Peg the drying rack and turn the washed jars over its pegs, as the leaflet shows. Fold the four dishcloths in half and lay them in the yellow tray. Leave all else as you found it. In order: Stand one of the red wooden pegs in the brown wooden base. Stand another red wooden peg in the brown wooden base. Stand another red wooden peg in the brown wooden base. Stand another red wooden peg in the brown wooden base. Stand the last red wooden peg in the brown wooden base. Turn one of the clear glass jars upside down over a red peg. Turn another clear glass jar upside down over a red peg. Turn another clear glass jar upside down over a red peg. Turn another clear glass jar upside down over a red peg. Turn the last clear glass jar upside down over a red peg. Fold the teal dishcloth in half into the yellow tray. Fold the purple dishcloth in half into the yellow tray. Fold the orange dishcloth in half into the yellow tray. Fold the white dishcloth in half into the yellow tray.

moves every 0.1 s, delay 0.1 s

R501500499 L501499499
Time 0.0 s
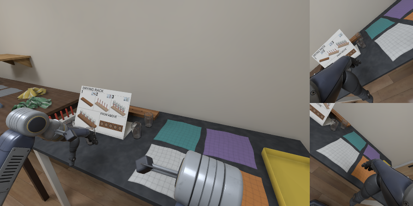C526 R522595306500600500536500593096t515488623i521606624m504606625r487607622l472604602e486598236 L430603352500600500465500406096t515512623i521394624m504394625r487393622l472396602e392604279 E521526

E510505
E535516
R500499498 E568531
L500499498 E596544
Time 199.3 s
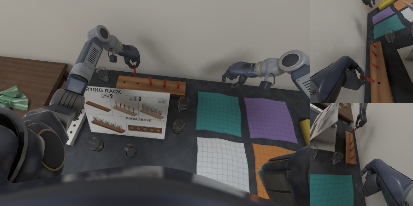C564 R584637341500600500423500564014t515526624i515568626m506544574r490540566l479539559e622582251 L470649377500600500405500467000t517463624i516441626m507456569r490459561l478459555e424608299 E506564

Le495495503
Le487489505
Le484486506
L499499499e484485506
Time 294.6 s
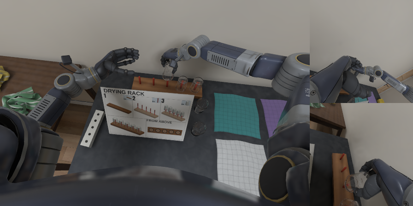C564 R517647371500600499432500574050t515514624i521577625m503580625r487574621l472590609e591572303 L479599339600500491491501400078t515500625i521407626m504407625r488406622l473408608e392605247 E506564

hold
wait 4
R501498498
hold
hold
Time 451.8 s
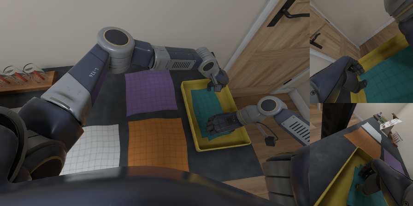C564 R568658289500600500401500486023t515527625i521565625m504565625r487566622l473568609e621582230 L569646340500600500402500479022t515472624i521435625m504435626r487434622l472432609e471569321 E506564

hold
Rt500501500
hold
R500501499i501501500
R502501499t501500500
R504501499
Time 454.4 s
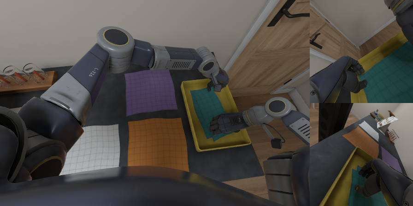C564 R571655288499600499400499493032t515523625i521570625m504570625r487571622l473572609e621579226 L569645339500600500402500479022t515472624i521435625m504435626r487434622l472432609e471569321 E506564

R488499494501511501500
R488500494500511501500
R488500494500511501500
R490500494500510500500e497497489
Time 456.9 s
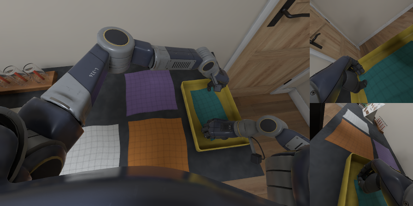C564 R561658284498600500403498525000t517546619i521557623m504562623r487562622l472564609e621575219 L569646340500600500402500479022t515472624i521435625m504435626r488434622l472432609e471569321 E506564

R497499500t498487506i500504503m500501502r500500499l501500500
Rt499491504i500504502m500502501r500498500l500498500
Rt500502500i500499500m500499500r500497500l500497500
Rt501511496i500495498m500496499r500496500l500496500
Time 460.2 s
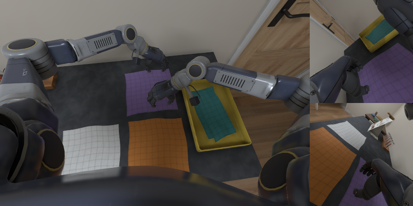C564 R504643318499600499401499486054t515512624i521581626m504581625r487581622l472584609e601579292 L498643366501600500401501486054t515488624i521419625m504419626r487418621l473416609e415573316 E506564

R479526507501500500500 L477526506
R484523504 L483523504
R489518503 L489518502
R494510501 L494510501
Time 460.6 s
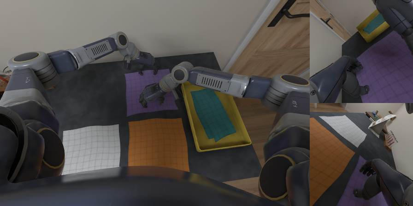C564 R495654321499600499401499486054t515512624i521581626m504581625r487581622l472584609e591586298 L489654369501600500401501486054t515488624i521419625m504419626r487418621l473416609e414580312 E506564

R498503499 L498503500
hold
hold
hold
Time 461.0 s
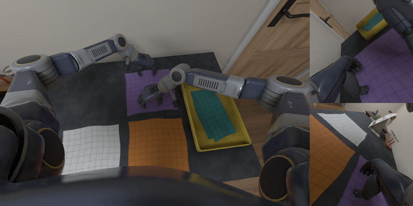C564 R494656322499600500401499486054t515512624i521581626m504581625r487581622l472584609e588587298 L488656369501600500401501486054t515488624i521419625m504419626r487418621l473416609e414582312 E506564

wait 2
R501500499 L501499499
hold
L501499499
R501499499
hold
R500500499 L500500498
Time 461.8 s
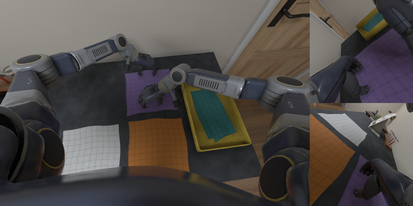C564 R494656322499600500401499486054t515512624i521581626m504581625r487581622l472584609e589587298 L488656369501600500401501486054t515488624i521419625m504419626r487418621l473416609e414582312 E506564

R501503499 L501502498
R502505499 L502505499
R502505499 L502505500
R501505499 L501504499
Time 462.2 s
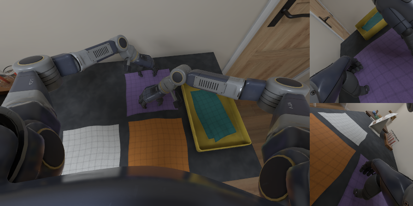C564 R495657322499600500401499486054t515512624i521581626m504581625r487581622l472584609e589588297 L489658369501600500401501486054t515488624i521419625m504419626r487418621l473416609e415583312 E506564

R501504499 L500504499
R500503499 L500503499
R500502500 L501502498
R500503499 L500502498
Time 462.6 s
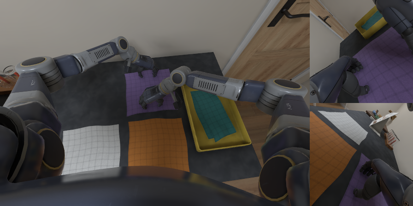C564 R495659322499600500401499486054t515512624i521581626m504581625r487581622l472584609e589589297 L489659370501600500401501486054t515488624i521419625m504419625r487418621l473416609e415584312 E506564

L500502499
Rm500501500
Rt501501501
Lt501499501m500499500
Rt501502500i500499500r500496500l500496500 Lt501498500i500501500m500501500r500504500l500504500
Rt501509499i500496500m500497500r500494500l500493500 Lt501492500i500504500m500502500r500507500l500506500
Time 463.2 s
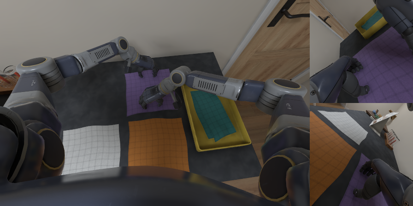C564 R495659322499600500401499486055t515512625i521581626m504581625r487581622l472584609e588589298 L489659370501600501401501486054t515488624i521419625m504419625r487418621l473416609e416585312 E506564

Rt501517498i500492499m500495499 Lt501486499i500507500m500504500
Rt501522497i500489499m500494499 Lt501481497i500509499m500505499
Rt501521496i500489498m500494499r500497500l500498500 Lt501481497i500510499m500506499r500502500l500502500
Rt501515498i500493499m500496500r500496500l500496500 Lt501490498m500506499r500505500l500505500
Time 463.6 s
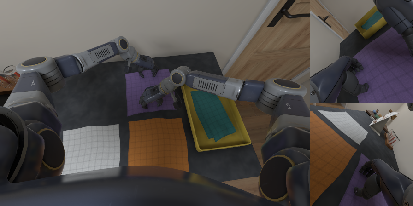C564 R495659322499600500401499486047t515516624i521577625m504578625r487576622l472578609e588589297 L489659370501600501401501486046t515482624i521422625m504421625r487424621l473422609e416584312 E506564

R500502499t501504500m500496500r500494500l501494500 Lt499514502i500497500m500498501r500496500l500497500
Rt500497501i500496500r500495500l501494500 Lm500496501
Rt500496501r500495500l500495500 Li500496501
Rt500496501i500497500 Lt500507501i500499501m500499501r500500501l500500499
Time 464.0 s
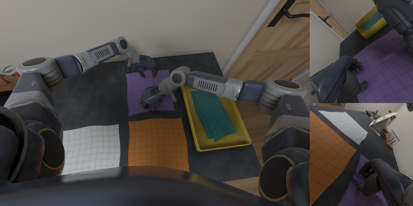C564 R495659322498600500401498486026t515531622i521572624m504572624r487570622l473572609e589590297 L489659370501600500401501486039t515477623i521423625m504424625r487423621l473421610e416585312 E506564

Rt500496502i500499501m500500501r500499500l500499500 Lt500507501r500501500l500501500
Rt500492502i500502501m500502501r500505500l500505500 Lt500506501m500499500
Rt500489502i500505501m500505501r500509500l500509500 Lt500506501m500499500
Rt500488501i500506500m500505500r500509500l500509500 Lt500506501
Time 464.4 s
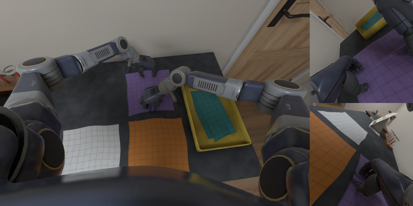C564 R495659322498600500401498486029t515528623i521571625m504573625r487570622l472572610e588590297 L489659370501600500401501486043t515481624i521423626m504423625r487422621l472421609e416585312 E506564

Rt500487501i500507500 Lt500507501
Rt500486501i500506500
Rt500486501i500504500 Li501499499
Rt500488501i500501500m500499500r500499500l500499500 Lt500505500i501501499m500501500
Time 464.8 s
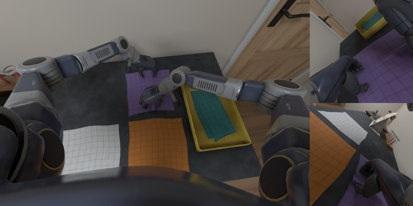C564 R495659322498600500401498486039t515523624i521577625m504577625r487577622l472579610e588590297 L489659370501600500401501486044t515482625i521423626m504423625r487422621l472421609e416584312 E506564

Rt500489501 Lt500503500i500502500m500502500r500502500l500501500
Rt500489501i500498500 Lt500497499i499502500r500506500l500505500
Rt500501500r500496500l500496500 Lt501491499i499505500m500502500
Rt500508499i500496500m500499500 Lt501486498i500507499m500504499l500504500
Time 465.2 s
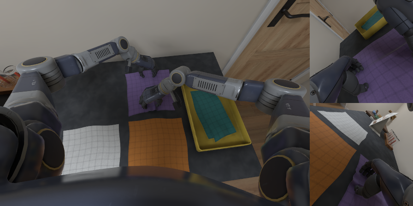C564 R495659322499600500401499486042t515520624i521577625m504576625r487576622l472578610e588590297 L489659370501600501401501486042t515481624i521425625m504423625r487426621l472424609e416584312 E506564

Rt501513498i500494499m500497499 Lt501489498i500505499m500505499r500502500l500503500
Rt501511498r500498500l500498500 Lt500496500r500503500l500503500
Rt500506499m500498500r500498500 Lt499512502i500494501m500501500r500496500l500495500
Rt500501500i500497500r500497500l500498500 Li500494501
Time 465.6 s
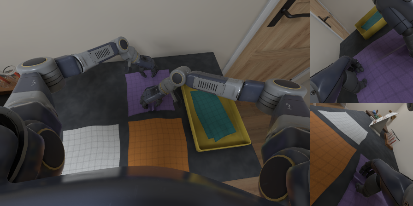C564 R495659322499600500401499486030t516529623i521575625m504573624r487572622l472574610e588590297 L489659370501600501401501486027t516469623i521430624m504424625r487430621l472428609e415585312 E506564

Rt500498501l500498500 Lt499514502m500501501
Rt500497501i500499500r500498500 Li500498501m500502501r500499500l500501500
Rt500497501i500499500 Lt500509500m500503500r500501500
Rt500495501r500501500l500501500 Lt500506500i500501500r500501500l500500499
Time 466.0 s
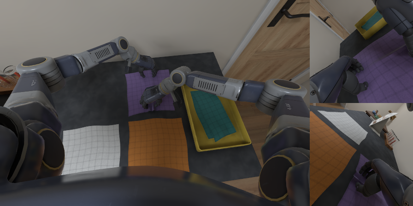C564 R495659322498600500401498486030t516529623i521574625m504573625r487569622l472572610e588590297 L489659370501600501401501486039t515479624i521425626m504425626r487425621l472423610e416585312 E506564

Rt500493501i500498500r500503500l500503500 Lt500497500i500502500r500506500l500505500
Rr500504500 Lt501487499i500506499m500503499
Rt499492502i500498501 Lt501480496i500510498m500505498
Rt499492502r500501500 Lt502478495i500511498m500505499
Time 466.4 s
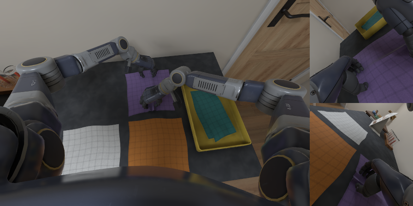C564 R495659322498600500401498486031t515527623i521573625m504573625r487572622l472574610e589590297 L489659370501600501401501486034t515476624i521427625m504427625r487430621l472428609e416584312 E506564

Rt499495501i500501500m500501500r500498500l501498500 Lt501487496i500509498m500504499r500502500l500502500
Rt500505499i500496499m500498500r500494500l501495500 Lt499514503i500499501m500499501r500498500l500498500
Rt501512497i500493498m500496499 Lt498516504i500498501m500500501r500499500l500499500
Rt501517496i500489498m500494499
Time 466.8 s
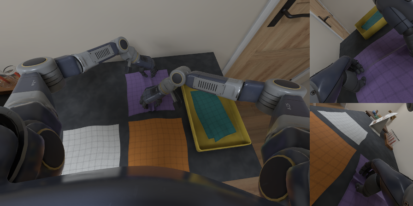C564 R495659322498600500401498486031t515527624i521573625m504573625r487570622l473572610e588590297 L489659370501600500401501486016t516463621i521433624m504431624r487431621l472429610e416585312 E506564

Lt500505501i500498501
Ri500492499m500497500r500498500l500498500 Li500497501
Rt500499501i500495500r500497500l500496500 Lt500505501
Rt500495502i500497500r500496500 Lt500505501
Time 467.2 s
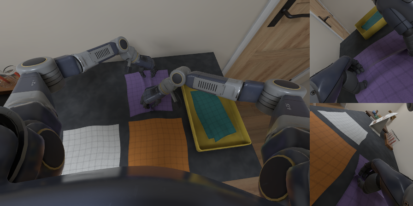C564 R495659322498600500401498486008t516543620i521566624m504566624r487566622l473569610e589590297 L489659370501600500401501486027t515473624i521432625m504431625r487430621l472428610e416585312 E506564

Rt499494503i500498500m500499501l500496500 Li500497501
Rt499493502i500499500m500500501r500498500 Lt499505502i500496501
Rr500498500 Lt499506502
Rt500496501l500499500
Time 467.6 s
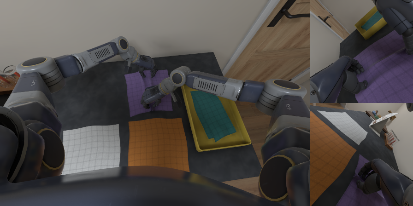C564 R495659322498600500401498486015t515536623i521566625m504566625r487563622l473564610e589590297 L489659370501600500401501486028t515474624i521431626m504431625r487430621l472428610e416585312 E506564

L499503499
Rt500497501i500499500 Lt499506500
L498501499
L499498499
L499494499500500499500t500505500i500500499e499496502
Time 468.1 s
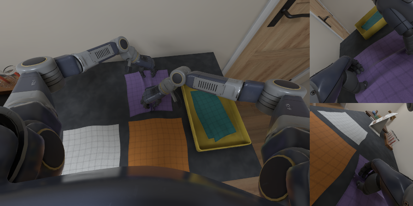C564 R495659322498600500401498486017t515534623i521566625m504566625r487561622l473563610e588590297 L489659370501600500401501486030t515475625i521429626m504431625r487430621l472428610e416584312 E506564

Rt500497501 L500491499t500501500i500502499
L500493499t500497500
Lt500496500
Li500501500
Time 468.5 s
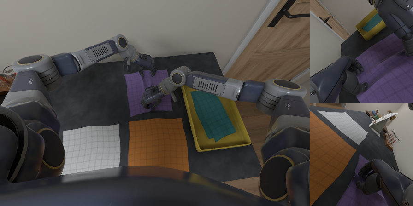C564 R495659322498600500401498486017t515534623i521566625m504566625r487561622l473563610e589590297 L489657369502600500401502486034t515479625i521430625m504431625r487430621l472428610e414583312 E506564

hold
Lt500501499i500499500m500498500r500498500l500498500
L498499498t500509499i500490500m500489500r500490500l500490500
L495499498t500513500i500486500m500486500r500486500l501489500
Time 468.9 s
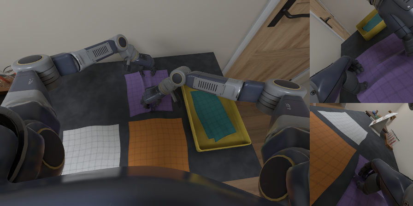C564 R495659322498600500401498486017t515534623i521566625m504566625r487561622l473563610e589590297 L488656369502600500401502486033t515477624i521430625m504430625r487429621l472426610e414583312 E506564

L495499498
Rt500496501 Li500495500l500495499
Lt500503500
Lt500502500l500498500
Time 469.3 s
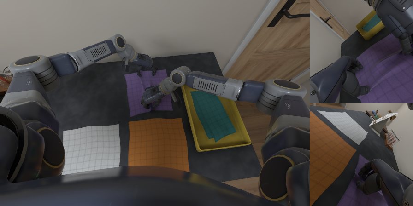C564 R495659322498600500401498486017t515534623i521566625m504566625r487561622l473563610e589590297 L487656369502600500401502486057t515489625i521417625m504417625r487416621l472415609e413583312 E506564

hold
L500501500
L500503499
L501505499
L500505499
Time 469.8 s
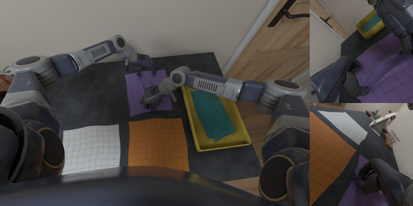C564 R495659322498600500401498486017t515534623i521566625m504566625r487561622l473563610e589590297 L487657369502600500401502486059t515490625i521417625m504417625r487416621l473414609e413583311 E506564

L500504499t500499500
L500503499
L501503499
L501503499
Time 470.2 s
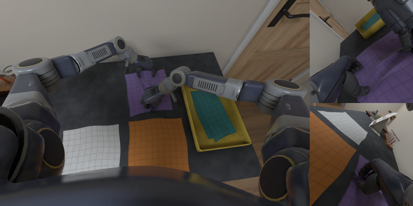C564 R495659322498600500401498486017t515534623i521566625m504566625r487561622l473563610e589590297 L487659369502600500401502486059t515490625i521417625m504417625r487416621l473414609e414584311 E506564

L501504499
hold
hold
Lt500497500i500502500m500501500r500502500l500501500
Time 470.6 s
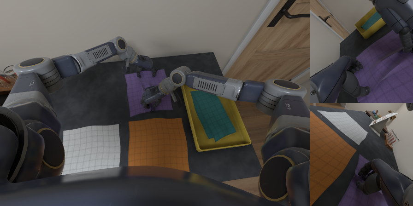C564 R495659322498600500401498486017t515534623i521566625m504566625r487561622l473563610e589590297 L487659370501600500401501486060t515491624i521417625m504417625r487416621l473414609e414584312 E506564

Lt500496500r500506500l500506500
Lt500499500i500501500r500502500l500503500
Lt500495500i500502500m500501500r500504500l500504500
Lt500499500i500501500r500499500l500499500
Lt500497500i500501500r500503500l500503500
Lt500489500i500504500m500502500r500503500
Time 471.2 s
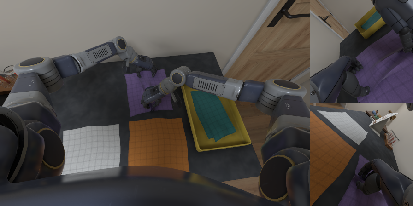C564 R495659322498600500401498486017t515534623i521566625m504566625r487561622l473563610e589590297 L487659370501600500401501486058t516491624i521419625m504418625r487421621l473419609e415584312 E506564

Lt499498500i500501500m500500501r500499500l500499500
Lt500490500i500504500m500502500r500502500l500502500
Lt499497500i500501500m500501500r500500501l500500499
Lt500489499i500505499m500503499r500504500l500504500
